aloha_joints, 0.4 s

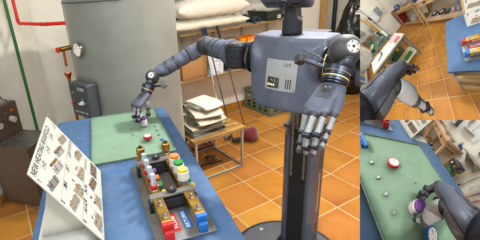R joints 90 119 -115 85 127 -39 -58, 251 -682 47, 0 1 -100, 100 1 0, 37, tips 16 20 124, 23 72 126, 7 72 125, -10 40 66, -21 39 60. L joints 81 68 -55 119 72 -90 46, 500 300 307, 0 0 -100, -100 0 0, 96, tips 15 12 123, 21 -106 124, 4 -106 125, -13 -107 122, -28 -104 102. Torso joints 739. Base. Camera 1231 609 682, -64 -67 -38, -70 71 -8
[1.410, 1.185, -0.956, 2.079, 1.256, -1.574, 0.803, 1.00, 0.015, 0.012, 0.123, 0.021, -0.106, 0.124, 0.004, -0.106, 0.125, -0.013, -0.107, 0.122, -0.028, -0.104, 0.102, 1.565, 2.077, -2.003, 1.483, 2.215, -0.675, -1.004, 0.39, 0.016, 0.020, 0.124, 0.023, 0.072, 0.126, 0.007, 0.072, 0.125, -0.010, 0.040, 0.066, -0.021, 0.039, 0.060, 0.739, 0.000, 0.000, 0.000]

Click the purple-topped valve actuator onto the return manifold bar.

[1.410, 1.185, -0.956, 2.079, 1.256, -1.574, 0.803, 1.00, 0.015, 0.012, 0.123, 0.021, -0.106, 0.124, 0.004, -0.106, 0.125, -0.013, -0.107, 0.122, -0.028, -0.104, 0.102, 1.564, 2.079, -2.001, 1.483, 2.215, -0.678, -1.005, 0.20, 0.015, 0.026, 0.124, 0.024, 0.066, 0.125, 0.007, 0.068, 0.125, -0.010, 0.040, 0.065, -0.021, 0.039, 0.060, 0.739, 0.000, 0.000, 0.000]
